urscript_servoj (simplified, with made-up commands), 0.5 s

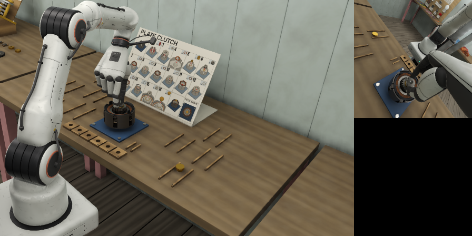R joints -27 25 82 -57 139 122, 487 182 113, 1 0 -100, -85 -53 -1, 15, tips 20 41 176, 22 91 178, 10 63 90, -14 60 80, -31 59 72. Torso joints 391. Base. Camera -298 -812 802, 64 57 -51, 70 -71 7
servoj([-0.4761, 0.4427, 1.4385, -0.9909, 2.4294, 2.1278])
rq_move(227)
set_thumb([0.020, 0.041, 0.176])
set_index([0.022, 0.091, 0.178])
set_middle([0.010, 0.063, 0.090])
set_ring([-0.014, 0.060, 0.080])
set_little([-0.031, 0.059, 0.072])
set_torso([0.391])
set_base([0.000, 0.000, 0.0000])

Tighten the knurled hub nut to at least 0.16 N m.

servoj([-0.3445, 0.4567, 1.4205, -0.6789, 2.3849, 2.5965])
rq_move(224)
set_thumb([0.020, 0.040, 0.176])
set_index([0.022, 0.092, 0.178])
set_middle([0.010, 0.063, 0.089])
set_base([0.000, 0.000, -0.0001])
